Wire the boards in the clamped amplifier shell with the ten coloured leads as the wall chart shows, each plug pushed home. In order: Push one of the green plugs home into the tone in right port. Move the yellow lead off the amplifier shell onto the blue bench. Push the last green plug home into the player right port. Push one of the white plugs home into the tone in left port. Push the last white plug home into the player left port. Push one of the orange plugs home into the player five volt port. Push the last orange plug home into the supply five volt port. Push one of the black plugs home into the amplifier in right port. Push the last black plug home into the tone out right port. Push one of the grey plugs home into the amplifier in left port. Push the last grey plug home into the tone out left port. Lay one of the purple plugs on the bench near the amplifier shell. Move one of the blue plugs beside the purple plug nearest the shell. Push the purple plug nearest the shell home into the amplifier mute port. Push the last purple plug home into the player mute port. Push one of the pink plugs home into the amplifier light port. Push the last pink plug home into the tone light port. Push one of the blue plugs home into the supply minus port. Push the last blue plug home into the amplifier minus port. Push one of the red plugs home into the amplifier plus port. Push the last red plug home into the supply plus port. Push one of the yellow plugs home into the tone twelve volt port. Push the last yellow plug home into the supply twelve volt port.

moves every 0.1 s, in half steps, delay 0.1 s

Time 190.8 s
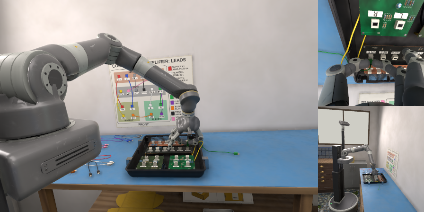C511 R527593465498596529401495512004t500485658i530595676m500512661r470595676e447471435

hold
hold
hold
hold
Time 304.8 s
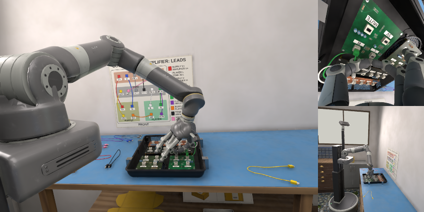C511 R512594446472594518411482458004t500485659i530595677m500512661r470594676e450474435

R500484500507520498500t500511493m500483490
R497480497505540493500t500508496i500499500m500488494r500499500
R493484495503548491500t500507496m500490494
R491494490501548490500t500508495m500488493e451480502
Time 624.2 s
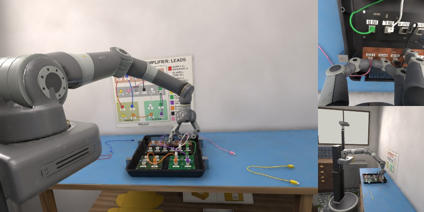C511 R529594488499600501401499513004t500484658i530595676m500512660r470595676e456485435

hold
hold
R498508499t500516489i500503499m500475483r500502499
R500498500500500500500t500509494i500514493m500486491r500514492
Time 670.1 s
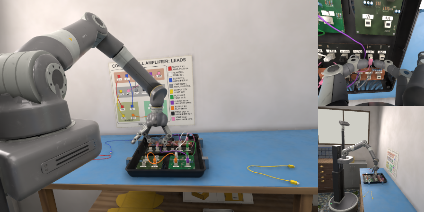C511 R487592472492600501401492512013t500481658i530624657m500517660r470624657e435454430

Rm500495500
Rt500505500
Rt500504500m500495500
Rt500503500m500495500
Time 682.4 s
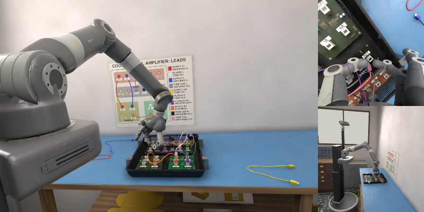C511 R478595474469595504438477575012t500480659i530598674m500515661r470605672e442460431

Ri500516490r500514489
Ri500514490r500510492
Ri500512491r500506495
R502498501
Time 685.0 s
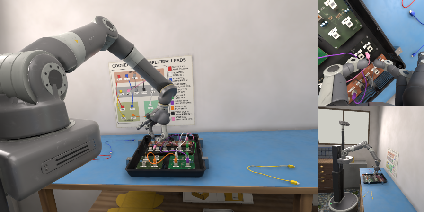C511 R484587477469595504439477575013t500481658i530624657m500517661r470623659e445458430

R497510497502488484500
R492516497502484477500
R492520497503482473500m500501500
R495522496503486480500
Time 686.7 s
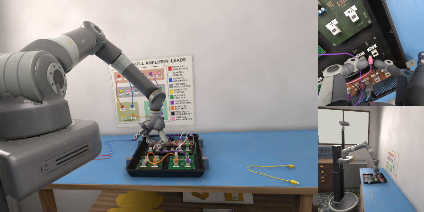C511 R483597476489599503425490565015t500480658i530624657m500518660r470623659e432460433

hold
R499498497
Rt500504500m500496500r500502498
Rt500505500m500495500
hold
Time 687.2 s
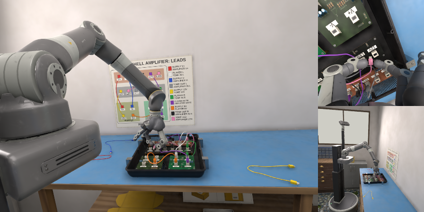C511 R483597475489599503425490565014t500480658i530624657m500517660r470623659e432460432

Rt500504500m500495500
Rt500503500m500495500
Rt500501500m500499500
Rt500501499i500499501m500497498r500502498
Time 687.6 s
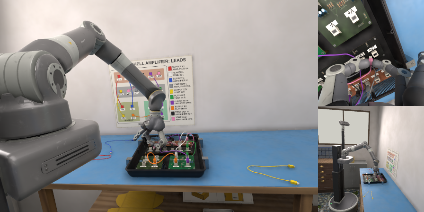C511 R483597475489599503425490565005t500485658i530624657m500513661r470622660e432460432

Rt500503497i500495504m500493495r500499501
Rt500504496i500493506m500491494r500494505
Ri500492506r500492507
Rt500506497i500492506m500490495r500491507
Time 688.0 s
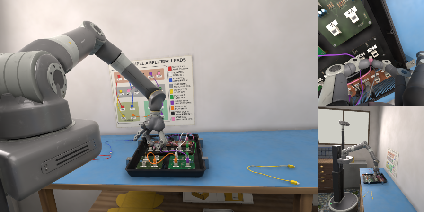C511 R483597475489599503425490565005t500484658i530621660m500512660r470620661e432460432

Ri500492506r500492506
Ri500492505
R498500499i500492505r500495503
R498496499i500492505m500491495r500496503
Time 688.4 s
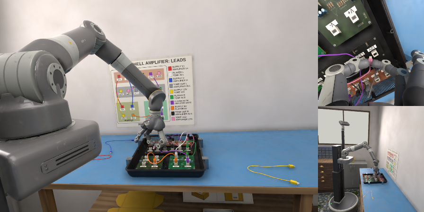C511 R483597475489599503425489565005t500484658i530611667m500512660r470612667e432460432

R498486499t500507496i500492504
R501476498i500493504r500496503
R500466500i500493504r500498501
R500462500
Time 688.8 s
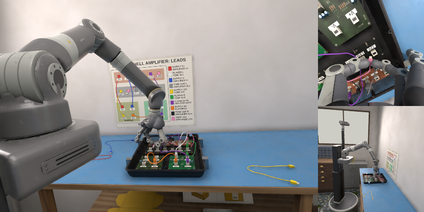C511 R483594475489599503425490565004t500484658i530602672m500512660r470608670e431458432

R500470500i500494503r500501499
R500482500
R502492501
hold
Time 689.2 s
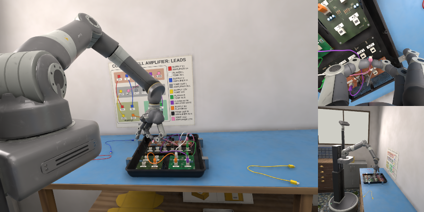C511 R483587475489599503424490565004t500484658i530596676m500512660r470603673e430454430

hold
hold
R500504500
R500510500
R500522500
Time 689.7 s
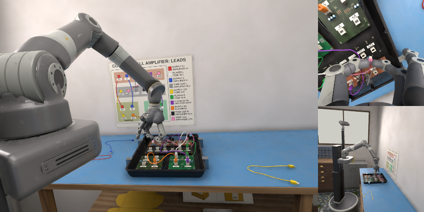C511 R483588475489599503424490565004t500484658i530595676m500512660r470603673e430454430

R500528500
R499530497
R499528497
R500520500
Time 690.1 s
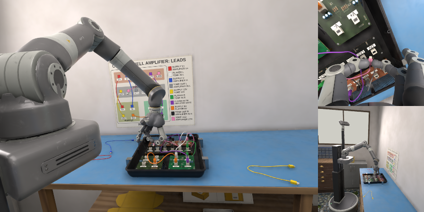C511 R483593475489599503425490565004t500484658i530595676m500512660r470603673e431458431

R499512502
R500508500
R501506498
hold
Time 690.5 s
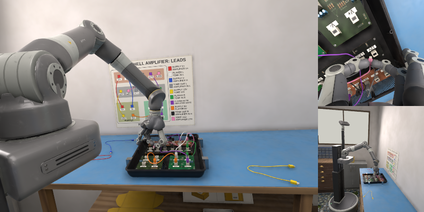C511 R483596475489599503425489565004t500484658i530595676m500512660r470604673e432460432

R500504500t500505497m500494497r500505497
Rt500502499m500498499r500501500
Rt500499500i500499500m500501500
Rt500497500i500499500m500502500r500498501
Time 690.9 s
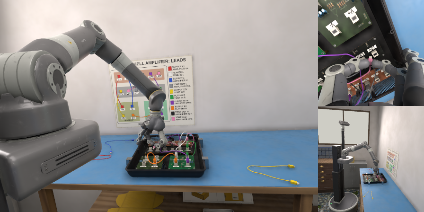C511 R483597475488599504425489565005t500484658i530596675m500512660r470606672e432460432

Rt500496500m500504500
Rt500496500m500505500r500497502
Ri500502499r500500501
Rr500499501
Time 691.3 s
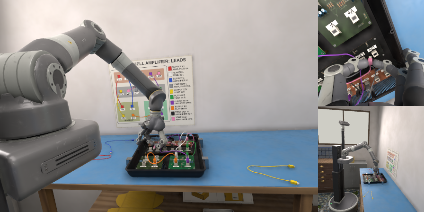C511 R483597475488599504425488565011t500481658i530596675m500515660r470606672e432460432

Ri500503499r500502499
hold
hold
R499502502
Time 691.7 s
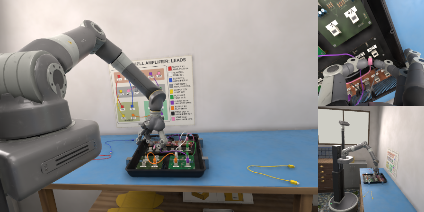C511 R483597475488599504425489565014t500480658i530599674m500517660r470606671e432460432

hold
Rr500501499
hold
Rr500501499
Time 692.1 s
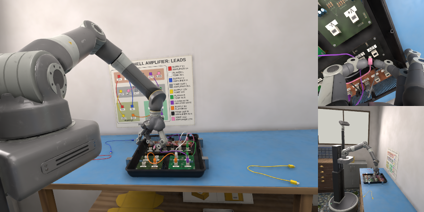C511 R483597475488599504425489565014t500479658i530599674m500517660r470608670e432460432

Rr500504497
Rr500504497
Rr500497502
R501500503
Rr500495503
R503502503
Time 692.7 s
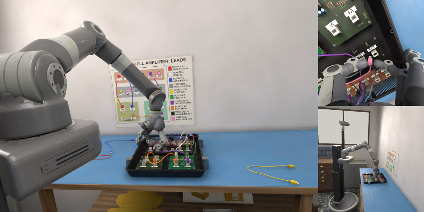C511 R483597476489599503425489565014t500479658i530599674m500517660r470609669e432460432

Rt500505500i500525483m500496500r500515488
Rm500495500r500516488
Rt500505500i500521485r500515488
Rt500504500m500495500
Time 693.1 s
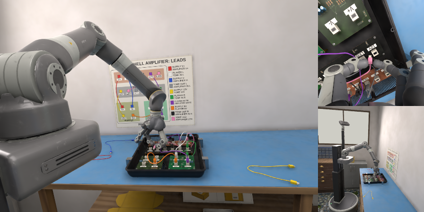C511 R483597476489599503425489565009t500482658i530616663m500515660r470618662e432461433

Rt500504500m500495500
Rt500500499i500501500m500498499
Rt500502498i500498502m500495497r500496504
Rt500504496i500493506m500492494r500493506
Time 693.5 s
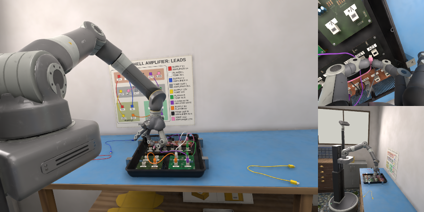C511 R483597476489599503424490565005t500484659i530625657m500512661r470624657e432461433

Ri500491507m500491494
Rt500506497i500491507m500490495r500492506
Rt500505498i500495504m500493497r500492506
Rt500503498m500496498r500492506
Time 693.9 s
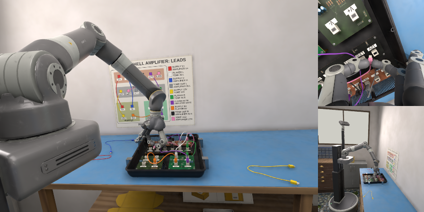C511 R483597476489599503424490565005t500484658i530612668m500512660r470617663e432461433

Rt500504498m500495498r500492505
R500498500m500494497r500492505
R500492500t500505497i500499500m500493496r500492505
R501484498i500499501r500492505
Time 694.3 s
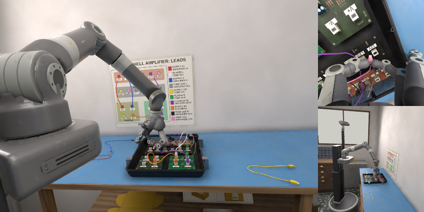C511 R483597476489599503425489565005t500484658i530610669m500512660r470609669e432461433

R500476500t500504498i500499501m500494497r500492505
R500468500i500497501m500495498r500496502
R500464500i500501499r500499500
R500470500i500503498r500501499
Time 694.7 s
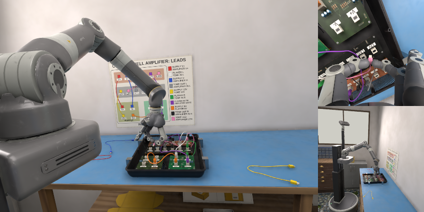C511 R484592476489599503425490565005t500484658i530608670m500512660r470600674e431457431

R500482500t500503498
R500490500
hold
R500500500
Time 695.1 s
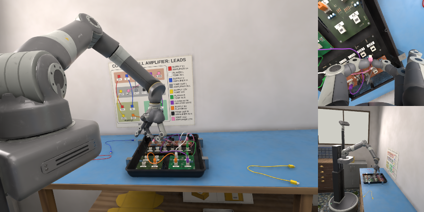C511 R484587476489599503424490565005t500484658i530610669m500512661r470601673e430454430

Ri500501499r500502499
R500500500500498500500t500504498m500494497
R500490500502492501500t500505497i500499500m500492495r500498501
R498476499502484501500r500496502
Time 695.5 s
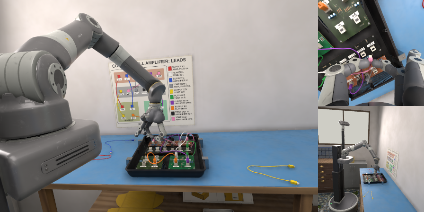C511 R484587476489599503424490564005t500484658i530609669m500512661r470602673e430454430

R498458499504472499500t500506497i500501499m500490495r500495502
R497442501511462498500t500507496m500489494r500495502e504450472
R495426502520456497500t500508496m500487493
R494420500529452497500t500510495i500504497m500486492
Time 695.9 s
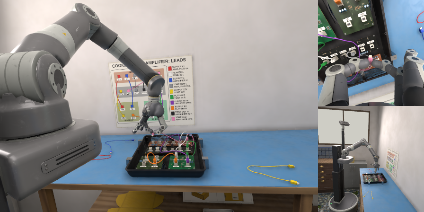C511 R483576477489599507411487543004t500484658i530604673m500512660r470596675e430447426

R489436500535462496500t500511494m500484491e525418435
R489456502539474497500t500512493m500483490r500499501
R489474502539480497500t500512492
R489498500535486497500
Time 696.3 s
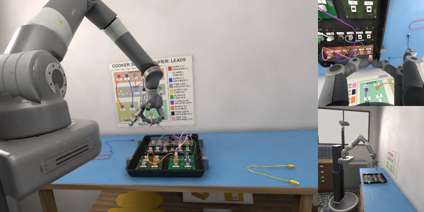C511 R481564477488595528403483516004t500484659i530602674m500511660r470596676e435430412

R489516500530490498500
R491540501528494499500
R493566502523498500500
R496582501515498499500
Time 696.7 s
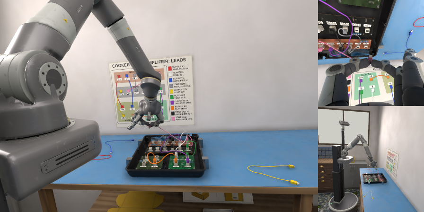C511 R479569478486585550402482503004t500483660i530602674m500510660r470595676e445427408

R498584499
R498574499
R498560499
R500542500
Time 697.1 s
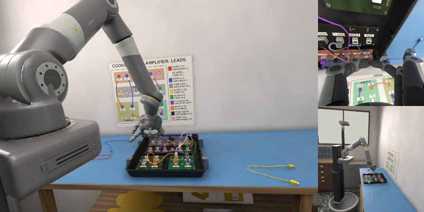C511 R478586478486583554402483501004t500483660i530602674m500510660r470595676e451438417

R501528498t500511492i500506496m500487493r500499500
R501516498m500489494
R500506500t500507494i500505497m500494497r500498500
Ri500505497r500499500
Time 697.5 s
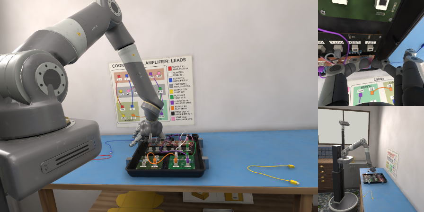C511 R478592478486583554402483502004t500484659i530602674m500511660r470594677e453444420

Rt500507495r500501500
Rt500506496
hold
R500500500
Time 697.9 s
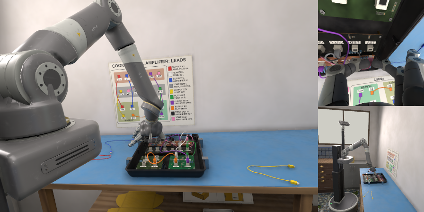C511 R478592478486583554402483502004t500485658i530606671m500512661r470594676e453444421

R500506500501502498500
R500512500499502496500i500501499m500491495
R501516498
R501514498
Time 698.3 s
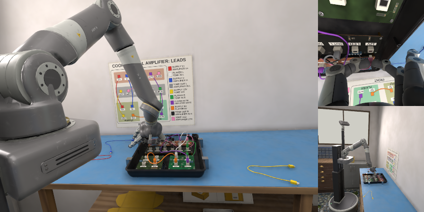C511 R478594478488583554401485502004t500485658i530606672m500512661r470595677e452445421

R499508496496502499500
R498500493488504498500
R498494493482502498500
R498494493481502500500m500490494
